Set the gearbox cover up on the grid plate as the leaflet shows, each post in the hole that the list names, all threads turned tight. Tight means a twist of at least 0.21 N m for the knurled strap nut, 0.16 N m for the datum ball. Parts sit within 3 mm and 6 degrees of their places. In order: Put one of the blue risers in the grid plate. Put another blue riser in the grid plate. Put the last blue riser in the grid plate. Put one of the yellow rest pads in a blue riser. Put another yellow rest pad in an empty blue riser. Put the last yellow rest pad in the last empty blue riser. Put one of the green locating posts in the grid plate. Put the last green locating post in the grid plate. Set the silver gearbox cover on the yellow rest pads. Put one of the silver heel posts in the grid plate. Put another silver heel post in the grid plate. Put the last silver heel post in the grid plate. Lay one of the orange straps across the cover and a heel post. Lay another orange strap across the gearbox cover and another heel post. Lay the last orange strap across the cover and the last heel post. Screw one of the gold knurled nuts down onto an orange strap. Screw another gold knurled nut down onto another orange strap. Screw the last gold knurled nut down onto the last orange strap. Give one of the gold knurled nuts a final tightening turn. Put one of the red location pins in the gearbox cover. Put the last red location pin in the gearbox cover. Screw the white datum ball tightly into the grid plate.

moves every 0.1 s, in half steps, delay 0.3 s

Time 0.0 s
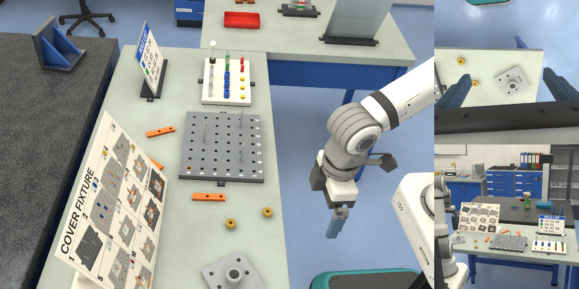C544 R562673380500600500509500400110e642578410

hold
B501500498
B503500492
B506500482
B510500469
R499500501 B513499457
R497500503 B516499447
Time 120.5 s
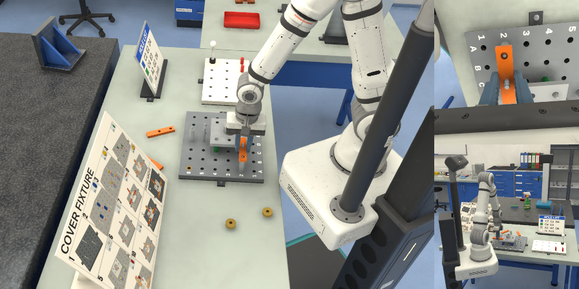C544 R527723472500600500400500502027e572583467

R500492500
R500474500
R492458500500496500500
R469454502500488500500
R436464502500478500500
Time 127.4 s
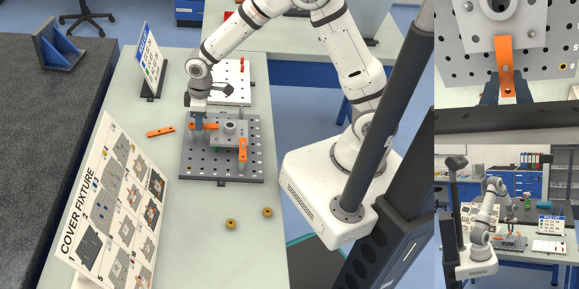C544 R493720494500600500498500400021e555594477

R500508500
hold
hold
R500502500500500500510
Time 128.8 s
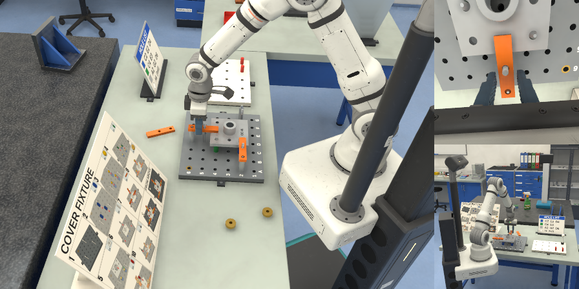C544 R493722494500600500498500400031e554595478

R394518544501460499500
R389542545500458500509
R401560540500464500500
R425566531501472501500
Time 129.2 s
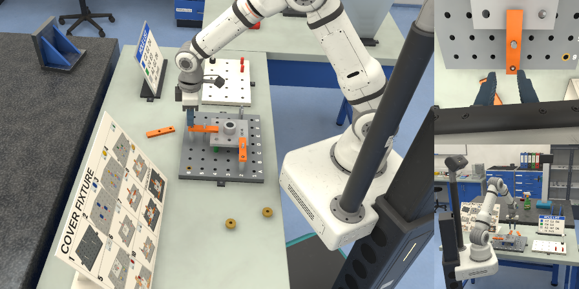C544 R483716498500600500511500401031e551597479

R457560518501484501500
R481546506500492503500
R496528501
R499514501
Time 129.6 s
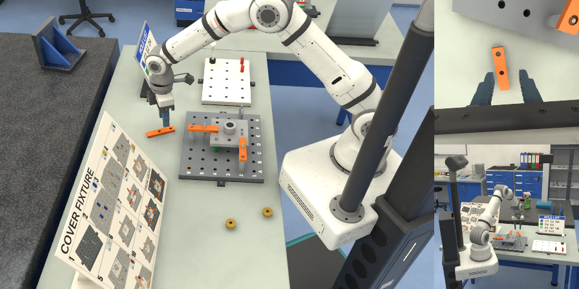C544 R463728506501600500537499407040e535615485

hold
hold
hold
R500516497
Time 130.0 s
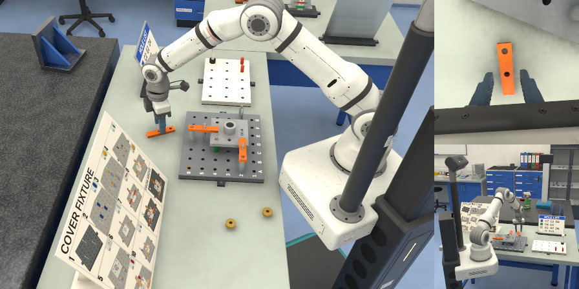C544 R460735507500600500540500408040e531620486

R500530497
R501530499
R500516500
R500506500
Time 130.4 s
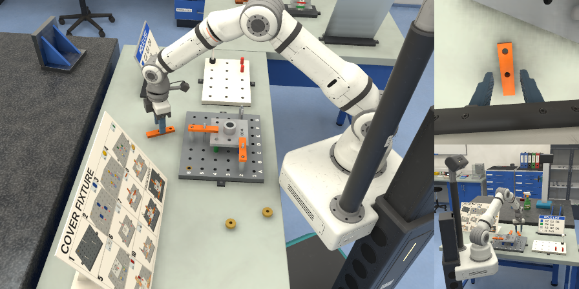C544 R460737507500600500540500408040e530622486

R500502500
hold
R501500499500500500471
hold
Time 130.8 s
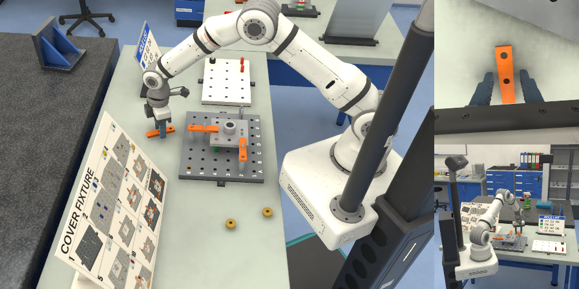C544 R460740507500600500540500408040e529623487

hold
hold
hold
hold
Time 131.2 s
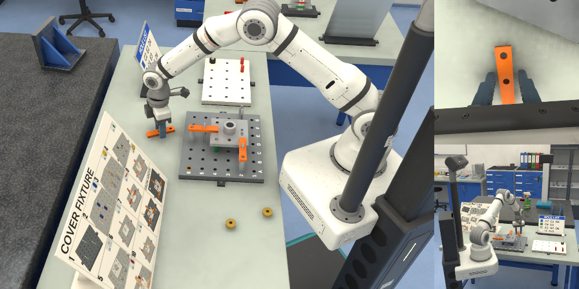C544 R460740507500600500540500408026e529623487

hold
hold
R501478501
R510454502500496500500
R539430504500482500500
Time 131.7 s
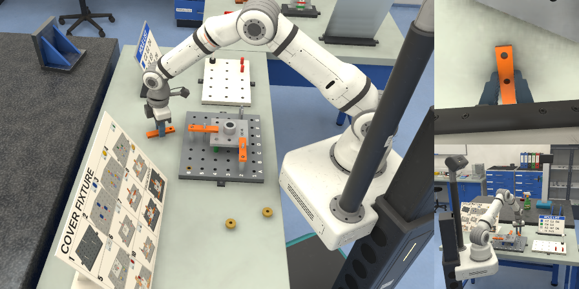C544 R460740507500600500540500408022e529623487

R572418507500464500500
R600418511500452500500
R618430513500444497500
R627444513500440497500
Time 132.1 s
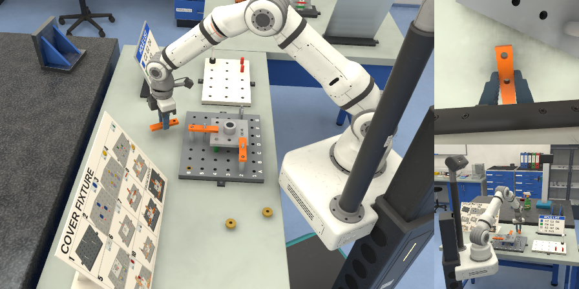C544 R468728508499600500552500414022e538611486

R631452515501436499500
R634460515500434500500
R634468515499436499500
R628482515500438497500
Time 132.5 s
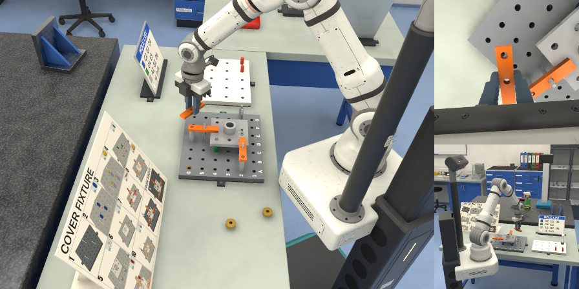C544 R494715511499600500583501444022e558593484

R616494513500444497500
R585508509501458499500
R552520506501474499500
R524522502
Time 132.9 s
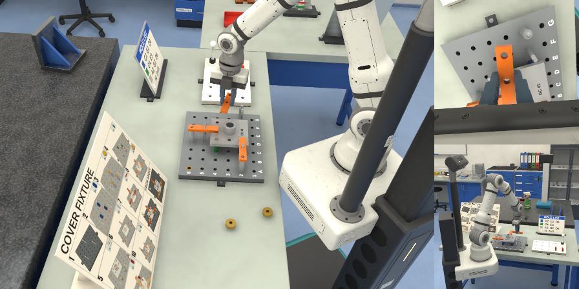C544 R521710513500600500599500486022e576584482

R507516502
R501506501500500500500
hold
hold
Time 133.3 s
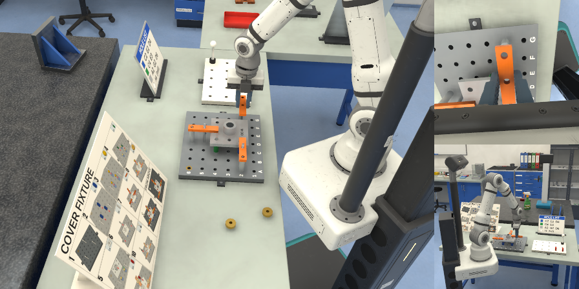C544 R528714514500600500600500497022e578583483

R500500500
R500504500
R500506500
R500508500500498500500
R501510499
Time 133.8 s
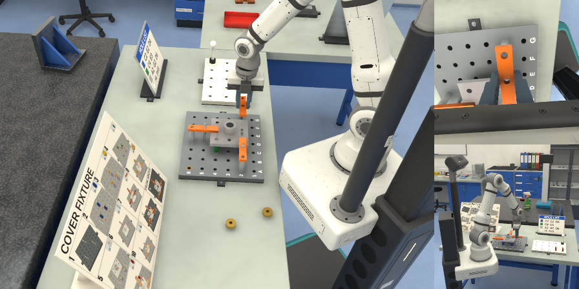C544 R528715514500600500600500497022e577583483

R501512499
R500512500
R500510500
R500510500
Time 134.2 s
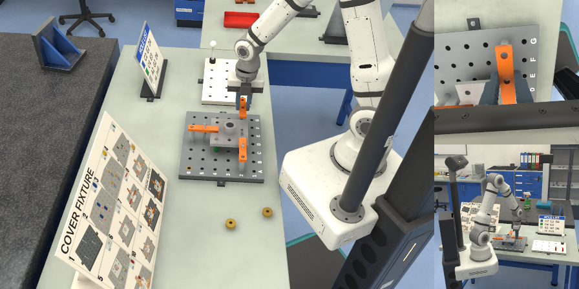C544 R528717514500600500600500498022e576584484

R500512500
R500512500
R500510500
R501510499
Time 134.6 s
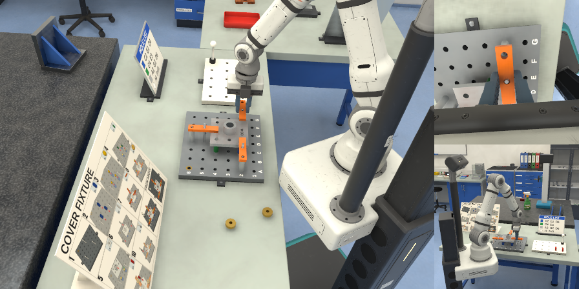C544 R528720514500600500600500498022e574585485

R501510499
R500508500
R500504500
hold
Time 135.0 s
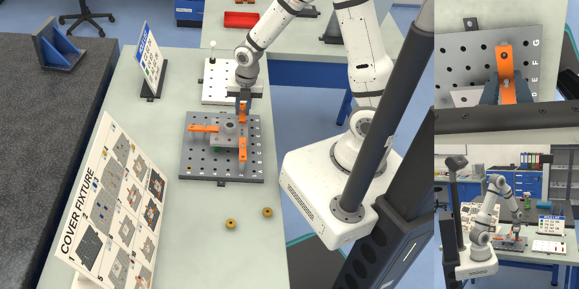C544 R528722514500600500600500498022e572586486

hold
R500500500500500500510
hold
hold
hold
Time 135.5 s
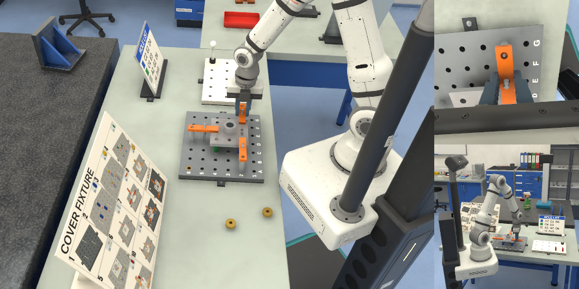C544 R528723514500600500600500498022e572587487

R500492500
R500474497
R503458483500494500500
R510450452500484500500
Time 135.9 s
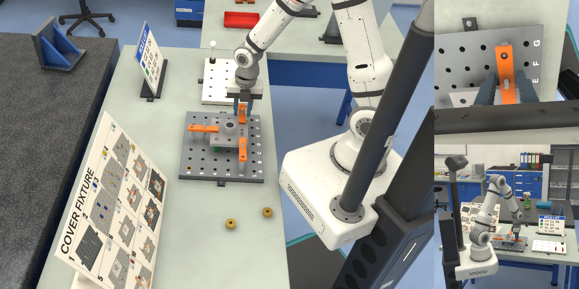C544 R528723514500600500600500498032e572587487

R517458419500474500500
R520474392500464500500
R524490376499460499515
R525502371499458499500
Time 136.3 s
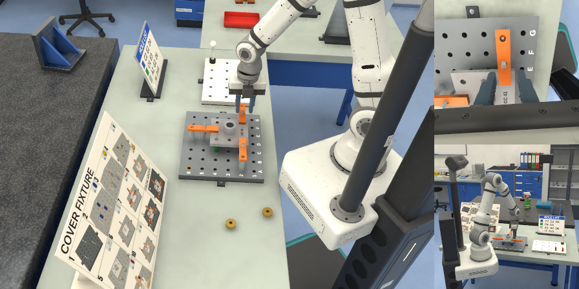C544 R529714507500600500600500506032e578583481

R525510371499458501500
R526516372497458500500
R525522374497458500500
R523528372497458500500
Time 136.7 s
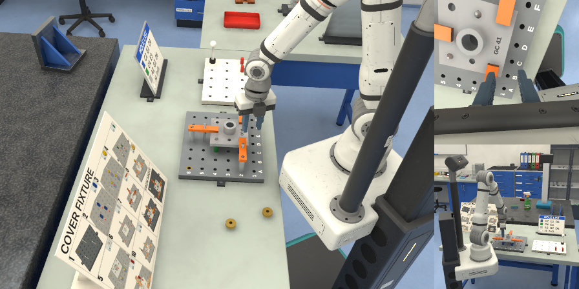C544 R534712481500600501594499535038e586578469

R525534374499458499500
R523538375499458499500
R523544383497462500500
R521550396497466500500
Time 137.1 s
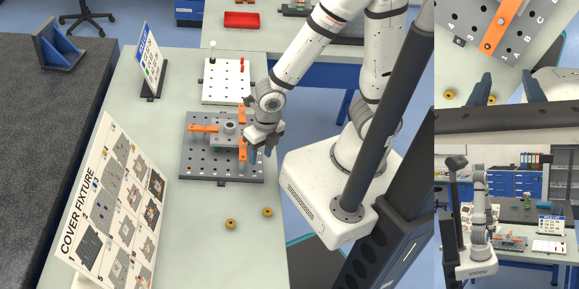C544 R539717454500600501579500562047e586578460

R516550420497474500500
R509544451499484501500
R504534477499492501500
R502524493
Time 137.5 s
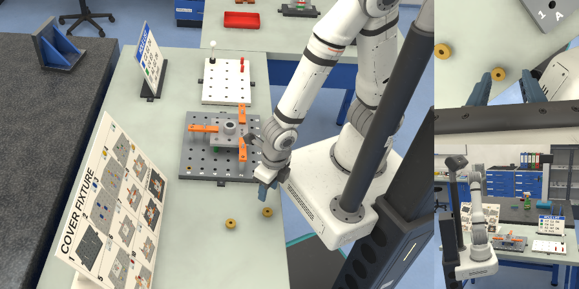C544 R544728429500600501558499581047e575583444

R500514497
hold
hold
hold
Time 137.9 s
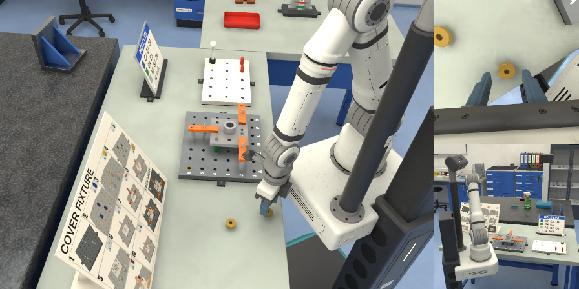C544 R545733427500600500555500584047e571586440

R500512500
R501524501500502500500
R500528500
R500524500
R500516500
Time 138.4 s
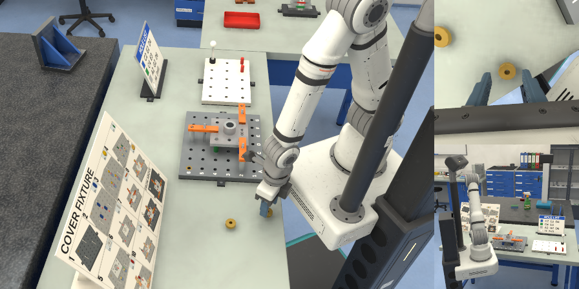C544 R545735426500600500555500583047e569587439

R500510500
hold
hold
R500500500500500500472
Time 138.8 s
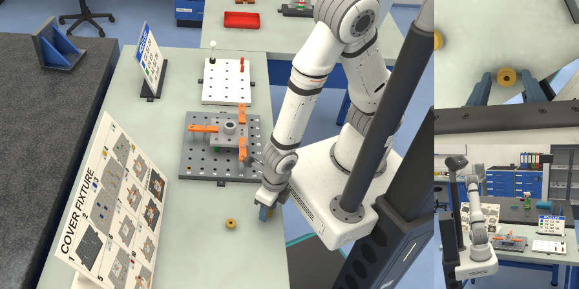C544 R545740426500600500556500583047e563591436

hold
hold
hold
hold
hold
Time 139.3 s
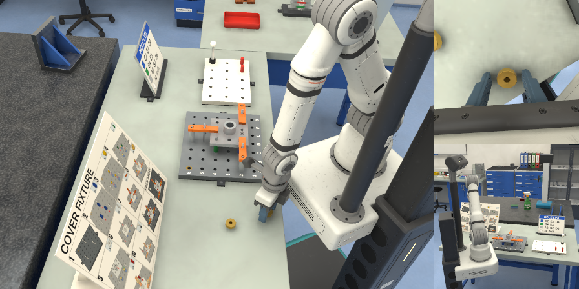C544 R545740426500600500556500583044e563591436

hold
hold
R498480504
R497458511500498500500
R486438538500494500500
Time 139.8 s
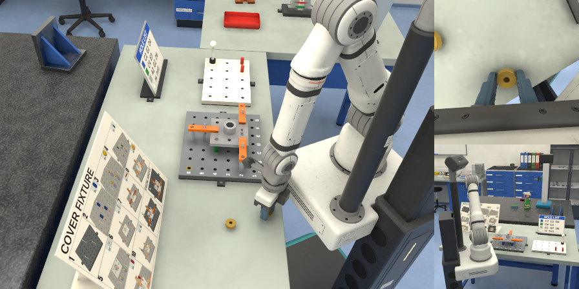C544 R545740426500600500556500583029e563591436

R473426568500490500500
R464424593500488500500
R461428605500486500500
R459436609501484499500
